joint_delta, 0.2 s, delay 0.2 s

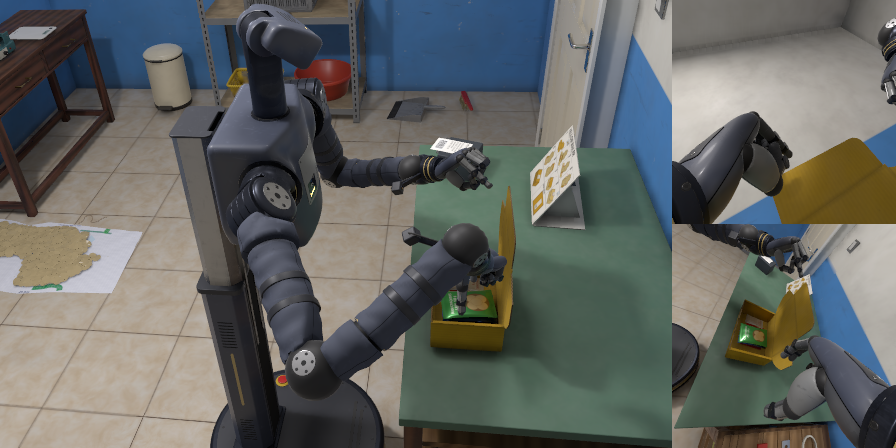R joints 48 61 -28 111 98 -86 -28, 461 -256 1113, 0 0 -100, 35 94 0, 78, tips 15 1 125, 24 92 126, 6 97 126, -10 40 66, -21 39 60. L joints 5 28 -25 128 -24 -8 53, 504 61 1146, 80 -55 -25, -21 14 -97, 0, tips 21 -44 80, 17 -48 124, 7 -43 74, -10 -40 66, -22 -39 60. Torso joints 761. Base. Camera 382 -1200 1987, -14 79 -60, 99 13 -6

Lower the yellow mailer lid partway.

R500500500500500500500488t500505500i500495500m500492500r500500500l500500500 L538346565324465682455500t500501500i500499500m500500500r500500500l500501500 B500500500
